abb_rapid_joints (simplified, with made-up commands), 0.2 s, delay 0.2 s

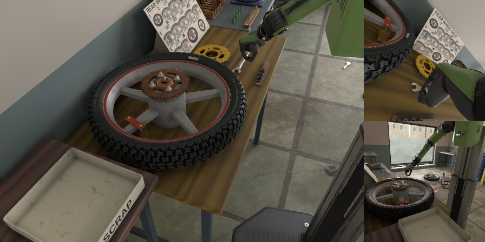R joints -41 57 100 -42 76, 269 -514 107, -8 -14 -99, 83 -56 2, 4, tips 17 33 124, 16 59 126, 7 45 63, -10 43 55. Torso joints 896. Base. Camera 272 550 777, 19 -69 -70, -97 -22 -6
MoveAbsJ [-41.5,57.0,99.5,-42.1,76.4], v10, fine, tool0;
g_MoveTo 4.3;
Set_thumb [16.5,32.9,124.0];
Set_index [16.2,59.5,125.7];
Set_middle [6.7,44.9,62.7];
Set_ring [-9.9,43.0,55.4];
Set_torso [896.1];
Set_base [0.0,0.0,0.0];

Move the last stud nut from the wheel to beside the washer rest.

MoveAbsJ [-41.7,54.0,81.7,-24.2,75.5], v400, fine, tool0;
g_MoveTo 0.0;
Set_thumb [18.4,47.4,119.8];
Set_index [18.3,44.9,120.5];
Set_ring [-9.9,42.1,56.0];
Set_base [0.1,0.0,0.0];
